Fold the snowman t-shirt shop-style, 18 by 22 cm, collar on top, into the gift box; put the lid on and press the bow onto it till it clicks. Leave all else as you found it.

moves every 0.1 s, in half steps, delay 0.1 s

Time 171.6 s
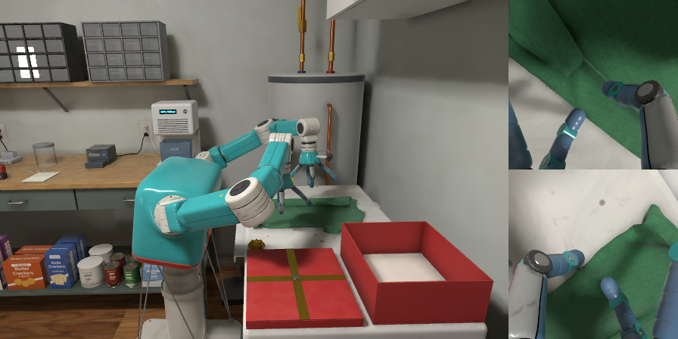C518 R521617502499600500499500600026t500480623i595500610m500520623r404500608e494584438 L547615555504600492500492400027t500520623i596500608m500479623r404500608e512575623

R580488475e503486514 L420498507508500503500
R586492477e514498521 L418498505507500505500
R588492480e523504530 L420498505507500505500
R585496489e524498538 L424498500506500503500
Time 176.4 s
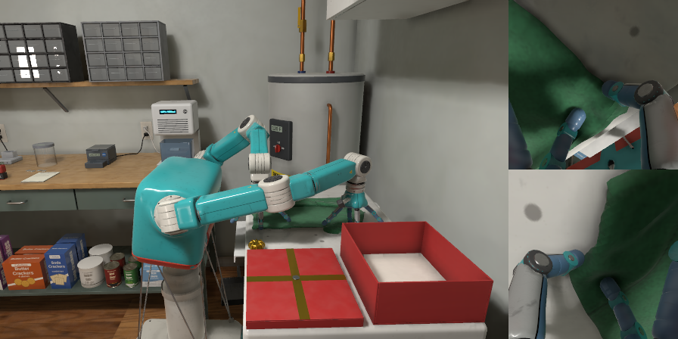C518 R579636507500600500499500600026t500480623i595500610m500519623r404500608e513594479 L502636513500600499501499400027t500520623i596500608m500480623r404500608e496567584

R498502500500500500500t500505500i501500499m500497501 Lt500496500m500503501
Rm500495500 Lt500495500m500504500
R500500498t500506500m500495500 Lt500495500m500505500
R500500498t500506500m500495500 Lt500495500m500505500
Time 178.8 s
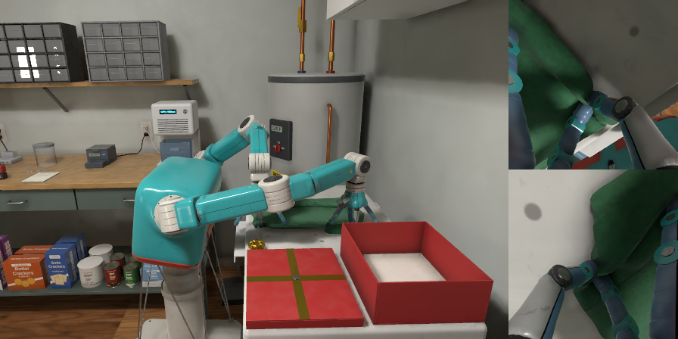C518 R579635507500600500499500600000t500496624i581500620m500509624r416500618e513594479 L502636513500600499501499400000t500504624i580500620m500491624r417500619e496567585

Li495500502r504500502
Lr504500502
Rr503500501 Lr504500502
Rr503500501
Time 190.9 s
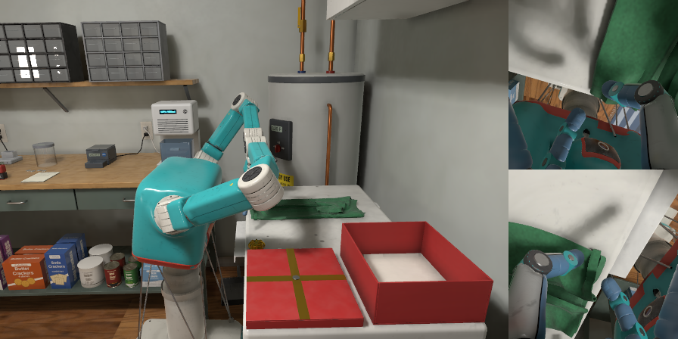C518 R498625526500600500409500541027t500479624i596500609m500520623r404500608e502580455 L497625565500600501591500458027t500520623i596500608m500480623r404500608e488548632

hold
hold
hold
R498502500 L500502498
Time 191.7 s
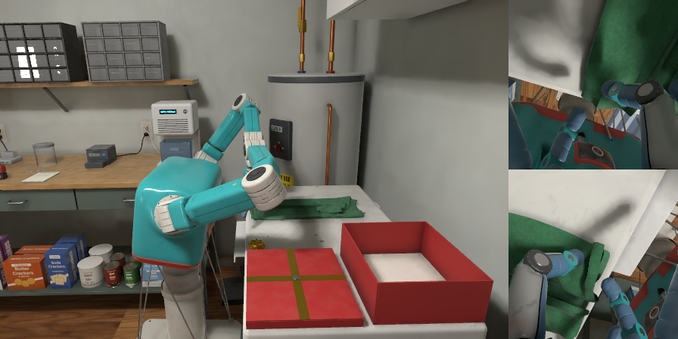C518 R497629528500600500409500542027t500479624i596500609m500520623r404500608e503582456 L497628563500600501591500458027t500520623i596500608m500480623r404500608e489549630

R496516500 L500518496
R496518500 L502518496
R496518500 L502518496
R496516500 L500516496
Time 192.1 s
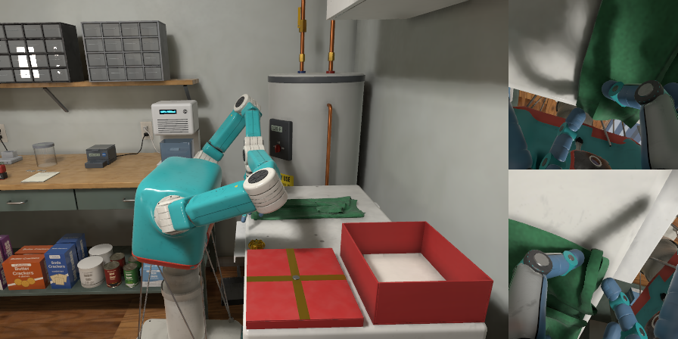C518 R497633528500600500409500541027t500479624i596500609m500520623r404500608e504584456 L498633562500600500591500458027t500520623i596500608m500480623r404500608e491550628

R496514500 L500514496
R496510500e500500500 L500510498
R498506500 L500506498
R498502500
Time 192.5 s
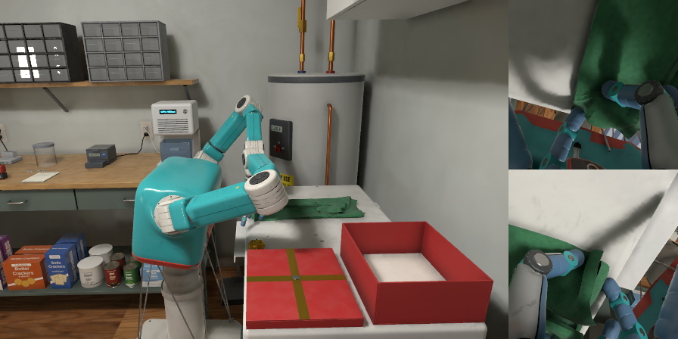C518 R497635528500600500409500542027t500480623i596500609m500520623r404500608e504584456 L498636562500600500591500458026t500520623i596500608m500480623r404500608e492551627

R498502500
L498500500
hold
Lt500502501
Rt500504500m500496500 Lt500498501m500504500
Rt500505500m500495500 Lt500497501m500505500
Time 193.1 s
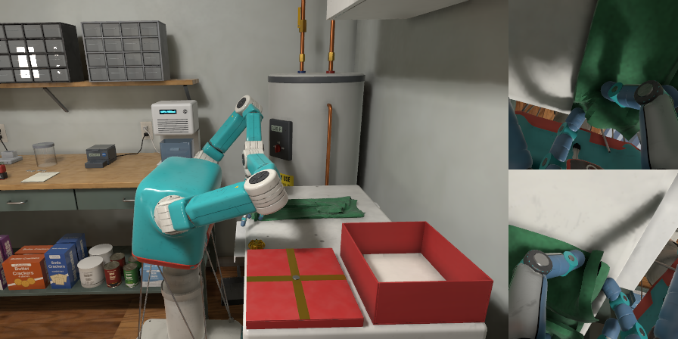C518 R497635528501600500409501542025t500481623i596500609m500520623r404500608e504584456 L498636561500600500591500458025t500519623i596500608m500481623r404500608e492551627

R498500500t500505500m500495500 Lt500496500m500505500
Rt500504500m500495500 L498500500500498500500t500495500m500505500
Rt500504500m500495500 Lt500496500m500505500
Rt500504501m500495500 L498500502500500500500t500496501m500506500
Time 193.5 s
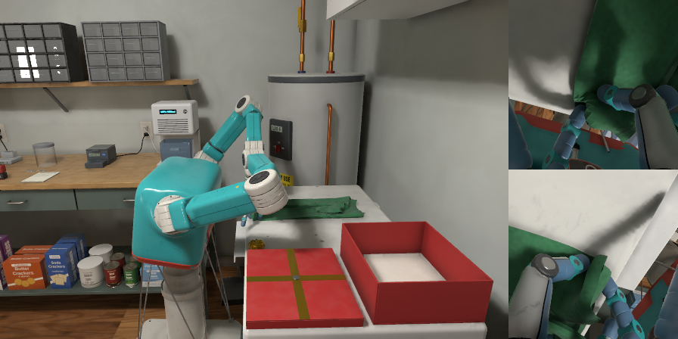C518 R497635528500600500409500542014t500487623i596500609m500514624r404500608e504584456 L498636561500600500591500459014t500513623i596500608m500486624r404500608e492551627

Rt500504500m500494499 Lt500496500m500506499
Rt500505500m500494499 Lt500495500m500506499
Rt500505500m500493499 Lt500495500m500506500
Rt500505500m500494499 Lt500495500m500505500
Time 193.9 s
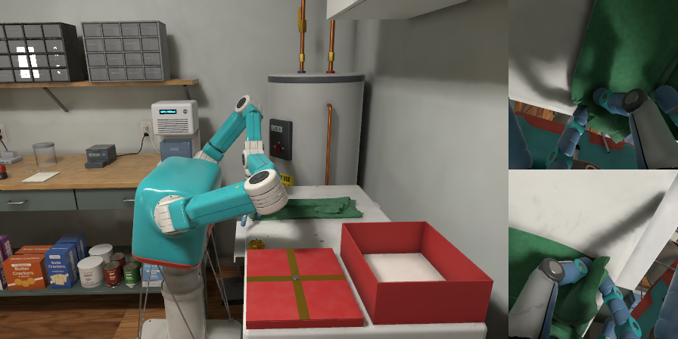C518 R497635528500600500409500542005t500492623i596500609m500511624r404500608e504584456 L498636561501600500591499458004t500508623i596500608m500491624r404500608e492551627

Rt500499500m500493499 Lt500498500m500507500
Rm500491500 Lt500500499m500509501
Rm500490500 Lt500491495i499500501m500516494r500500501
Rt500508496m500482494r500500501 Lt500475484i496500503m500532471r502500502
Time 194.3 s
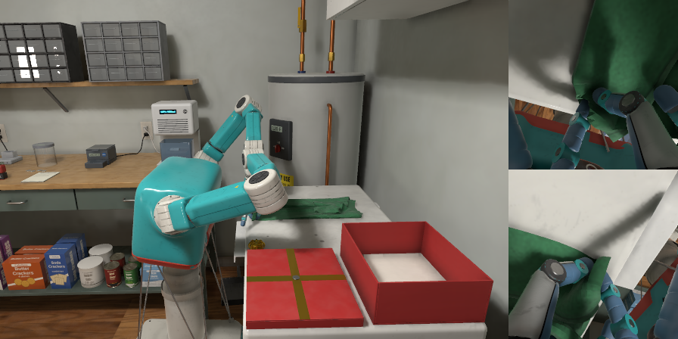C518 R496635528500600500409500541004t500490624i596500609m500507626r404500608e504584456 L498635562500600500591500458001t500510624i596500608m500496627r404500608e492550627

Rt500524484i497500503m500468471r502500502 Lt500464469i495500504m500541445r505500504
Rt500536470i495500504m500459446r505500504 Lt500463463i495500504m500543436r505500504
Rt500538464i495500504m500458437r505500504 Lt500465465i495500504m500544438r505500504
Ri495500504m500456438r505500504 Li495500504r505500504
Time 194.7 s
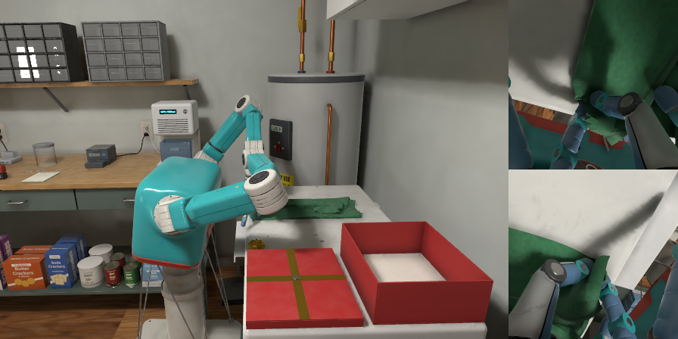C518 R497635528500600500409500542000t500493623i592500612m500507625r408500611e504584456 L498635561500600500591500459000t500505622i591500613m500493625r409500612e492551627

Rt500534466i495500504m500455439r505500504 Lt500466466i494500504m500545439r505500504
Rt500534467i494500504r505500504 Li494500504r506500504
Ri494500504r506500504 Li494500504r506500504
Ri494500504r506500504 Li494500503r506500503
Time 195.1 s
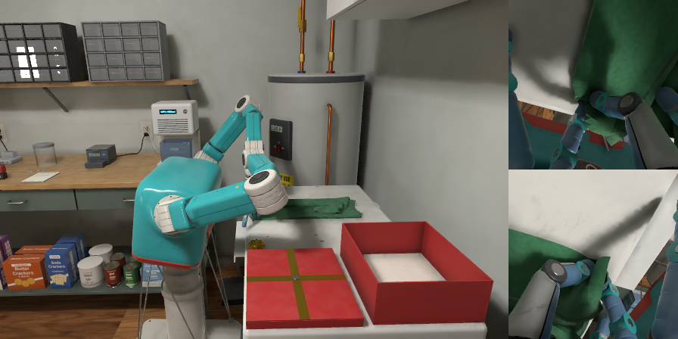C518 R497635528500600500409500541000t500493622i585500617m500507625r413500616e504584456 L498635561500600500591500459000t500505622i584500617m500493625r415500617e492551627

Ri494500503r506500503 Li494500503r506500503
Rr506500503 Li494500503r506500503
Ri497500502r506500503 Li495500502r506500503
Ri496500502r506500503
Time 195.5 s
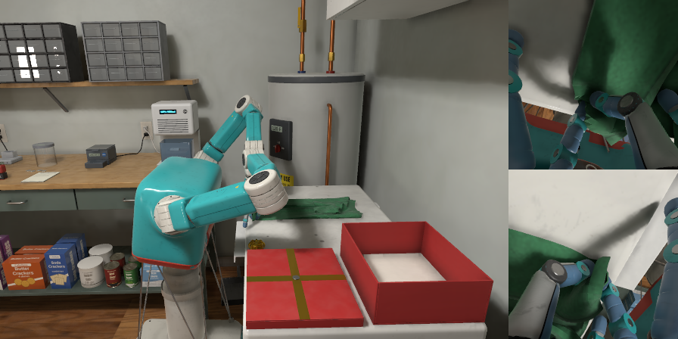C518 R497635528500600500409500541000t500493622i580500620m500507625r420500620e504584456 L498635561500600500591500459000t500505622i577500621m500493625r422500621e492551627

Li498500501
Ri499500500
Ri499500500
Ri499500500
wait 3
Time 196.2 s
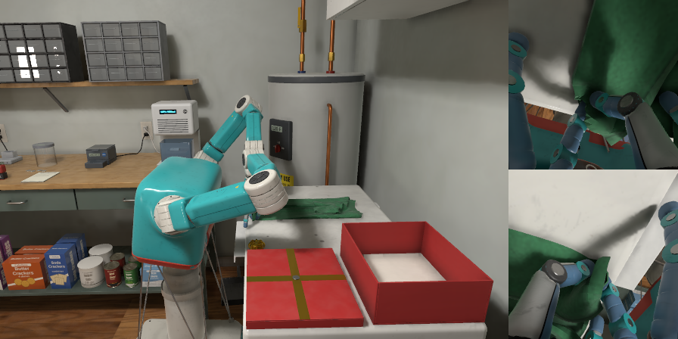C518 R497635528500600500409500541000t500493622i576500622m500507625r425500622e504584456 L498635561500600500591500459000t500505622i575500622m500493625r425500622e492551627

R502490500 L500490502
R506478499 L504478504
R512466501 L510464503
R516458500 L514456502
R520456500 L520456502
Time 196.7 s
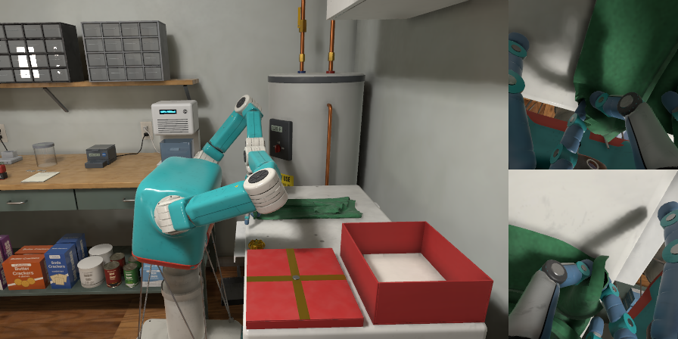C518 R499631528500600500409500541000t500493622i576500622m500507625r425500622e504582456 L500630562500600500591500459000t500505622i575500622m500493625r425500622e491550630

R524458499 L524458499
R526460499 L524462499e494496503
R524466499 L522466500
R518474500 L520474500
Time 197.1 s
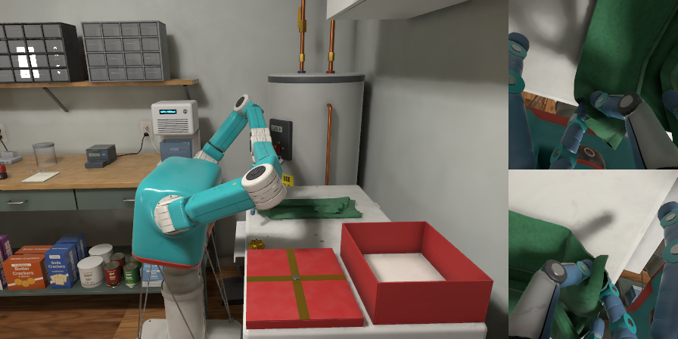C518 R504622528500600500409500541000t500493622i576500622m500507625r425500622e503580457 L505622562500600500591500459000t500505622i575500622m500493625r425500622e490550631

R514482500 L516482500
hold
R500496500 L500496500
hold
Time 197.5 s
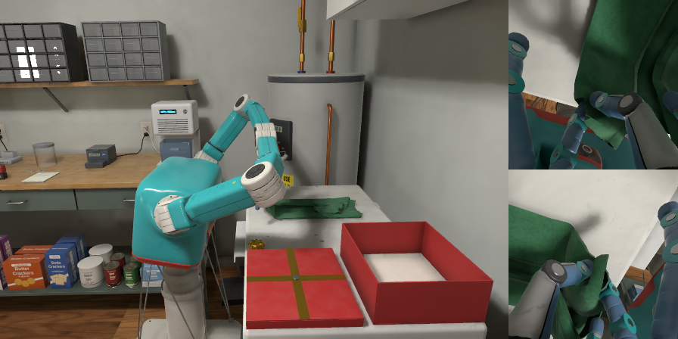C518 R507619528500600500409500541000t500493622i576500622m500507625r425500622e503579457 L508619562500600500591500459000t500505622i575500622m500493625r425500622e490550631

hold
hold
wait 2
R506486501 L506486501
R517474504 L516474502500500498500
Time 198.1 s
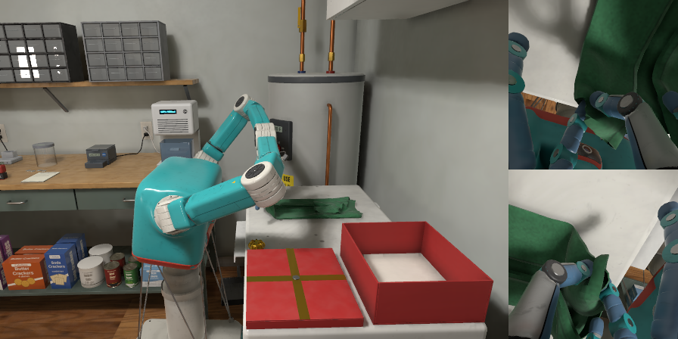C518 R508619528500600500409500542000t500493622i576500622m500507625r425500622e503579457 L509618562500600500591500459000t500505622i575500622m500493625r425500622e490550631

R525464505500500498500 L525464505
R533458505500500496500e493478513 L533458505500500498500
R537456504500500496500 L537456504500500496500
R538458502500500496500e491476513 L539458504
